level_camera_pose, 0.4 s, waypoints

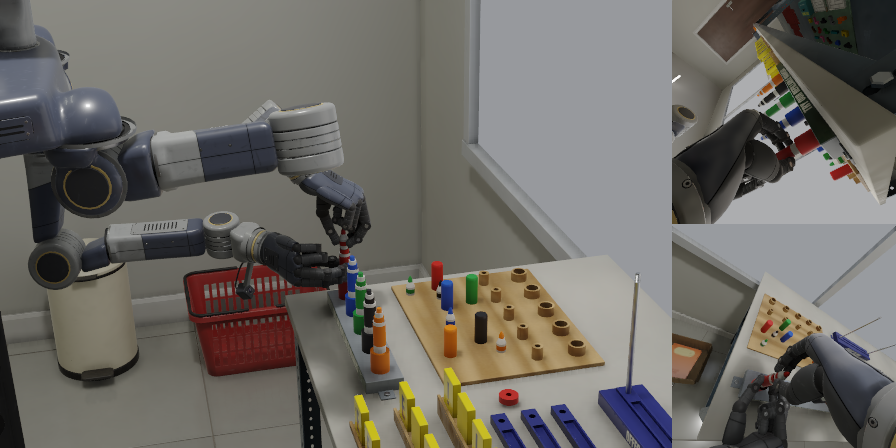R -17 779 1686, 0 100 1, 100 0 -6, 8, tips 15 35 124, 24 57 125, 7 59 125, -10 43 56, -22 42 51. L -21 835 1684, 100 5 7, -7 0 100, 12, tips 15 -32 124, 24 -59 126, 6 -59 126, -10 -42 56, -22 -42 51. Base. Camera 905, -2 41 91, 100 4 0
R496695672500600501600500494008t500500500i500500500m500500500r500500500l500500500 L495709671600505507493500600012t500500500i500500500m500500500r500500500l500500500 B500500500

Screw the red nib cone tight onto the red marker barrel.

R496695672500600499560499420000t500511496i499495498m499493497r500501500l501499501 L495709671600505507493500600000t503483495i499511496m500509496l501501501
